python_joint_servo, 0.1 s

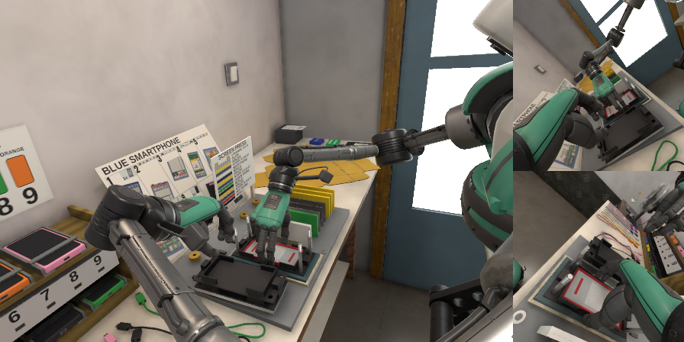R joints 64 26 -63 92 82 -67 -35, 475 41 46, 2 4 -100, 2 100 4, 73, tips 15 2 124, 24 90 125, 6 91 125, -10 40 63, -21 40 57. L joints 65 55 -47 84 123 -82 -69, 506 201 165, 1 -34 -94, 2 94 -34, 19, tips 15 -29 125, 24 -64 126, 7 -64 125, -10 -40 66, -22 -39 59. Torso joints 259. Base. Camera 198 558 494, 47 -79 -38, -87 -48 -9
right.servo_j([1.112, 0.456, -1.105, 1.602, 1.424, -1.170, -0.619])
right.gripper.move(0.073)
right.move_thumb(0.015, 0.002, 0.124)
right.move_index(0.024, 0.090, 0.125)
right.move_middle(0.006, 0.091, 0.125)
right.move_ring(-0.010, 0.040, 0.063)
right.move_little(-0.021, 0.040, 0.057)
left.servo_j([1.127, 0.962, -0.823, 1.464, 2.155, -1.423, -1.205])
left.gripper.move(0.019)
left.move_thumb(0.015, -0.029, 0.125)
left.move_index(0.024, -0.064, 0.126)
left.move_middle(0.007, -0.064, 0.125)
left.move_ring(-0.010, -0.040, 0.066)
left.move_little(-0.022, -0.039, 0.059)
torso.move(0.259)
base.move(0.000, 0.000, 0.000)

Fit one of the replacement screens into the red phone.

right.gripper.move(0.071)
right.move_thumb(0.015, 0.003, 0.125)
right.move_middle(0.006, 0.090, 0.125)
right.move_ring(-0.010, 0.040, 0.065)
right.move_little(-0.021, 0.039, 0.059)
left.gripper.move(0.020)
left.move_ring(-0.010, -0.040, 0.065)
left.move_little(-0.021, -0.039, 0.059)
